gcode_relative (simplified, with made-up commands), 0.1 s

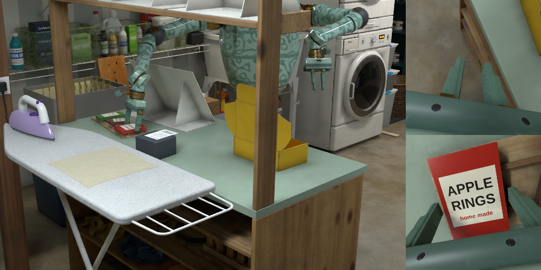R 415 -642 857, 8 -20 -98, -91 -42 1, 95. L 577 137 1044, 45 -2 -89, -3 -100 1, 26. Base. Camera 2891 -608 1614, -94 11 -31, 11 99 0

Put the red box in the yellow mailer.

T1 G91 G1 X0.1 Y0.0 Z-0.6
